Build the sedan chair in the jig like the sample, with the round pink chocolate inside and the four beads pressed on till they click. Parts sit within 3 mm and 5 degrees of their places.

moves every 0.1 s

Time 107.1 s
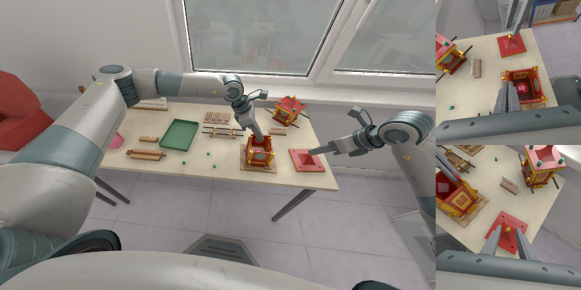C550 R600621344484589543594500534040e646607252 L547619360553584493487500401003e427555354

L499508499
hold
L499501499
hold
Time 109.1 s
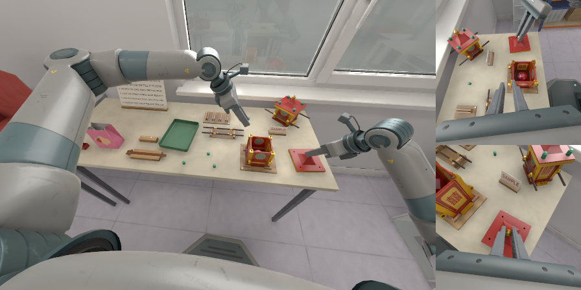C550 R600630347484589543594500534016e644611252 L527599366554584503505500400020e409543350

L436490520500486500500e445493478
L436497520500486500500
L441501518500487501500
L449502516500489501500
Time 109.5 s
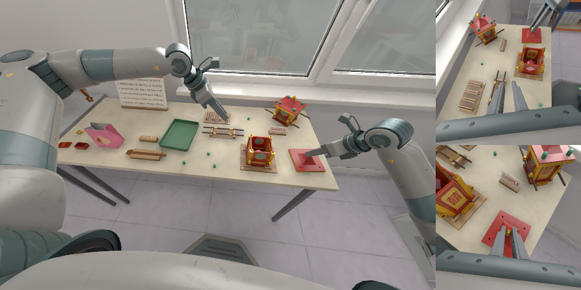C550 R600629347484589543594500534016e644611252 L506598374553584512521500402020e390542343

L467501509500493501500
L484500504
hold
L499499500500500500500
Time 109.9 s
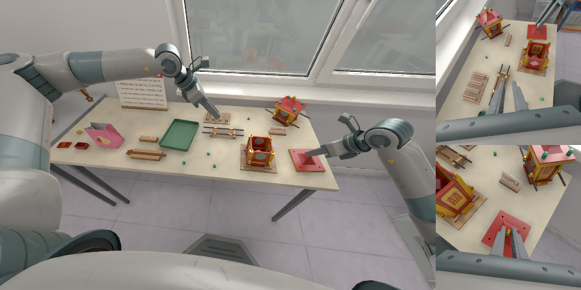C550 R600629347484589543594500534016e644611252 L500598376552584514525500403020e384542339

hold
hold
R495483500 L500499499
R490467500500501500500e504483521
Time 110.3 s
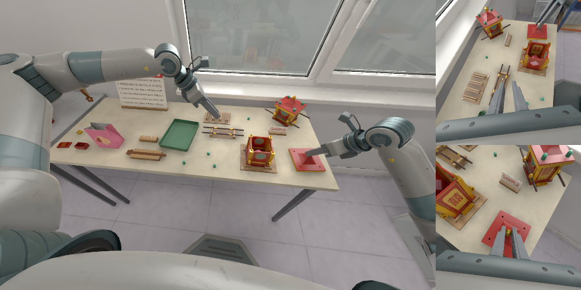C550 R599627347484589543594500534016e644611252 L499598376552584514525500403020e384542339

R479451501501503500500e510466532
R471446501500504500500e512454539
R462446502500504500500e510448545
R458448502500504501500e503448549
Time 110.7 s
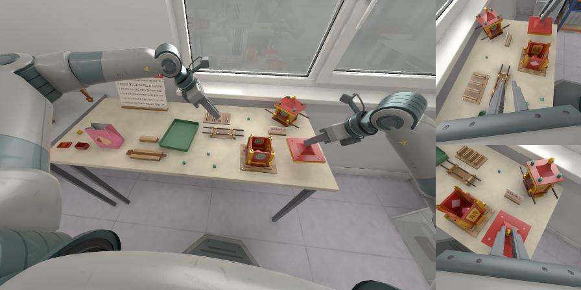C550 R589609348487589544596500529016e647597265 L500599376552584514525500403020e384543339

R453452502500504501500e498447551
R450458502500504501500e492449551
R451473502500503501500e488456545
R457489502500503501500e486468536
